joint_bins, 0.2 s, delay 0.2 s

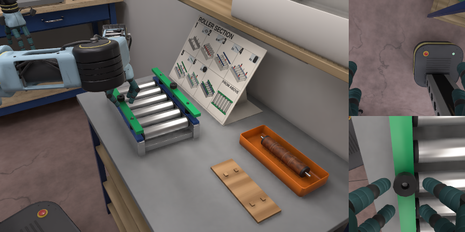R joints 106 58 -112 115 94 -79 76, 432 -227 925, 0 0 -100, 93 -37 0, 36, tips 18 -26 131, 19 26 131, -19 23 130, -19 -23 130. L joints 102 86 -91 137 -82 97 -39, 329 291 993, 0 0 -100, 0 -100 0, 112, tips 19 66 131, 19 -66 131, -19 -66 131, -19 66 131. Torso joints 677. Base. Camera -52 -954 1482, 57 57 -59, 71 -71 0

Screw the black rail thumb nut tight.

128 122 128 123 129 128 38 81 128 128 128 128 128 128 128 129 129 128 128 128 128 128 128 128 128 128 128 255 128 128 128 128 128 128 128 128 128 128 128 128 127 128 128 128
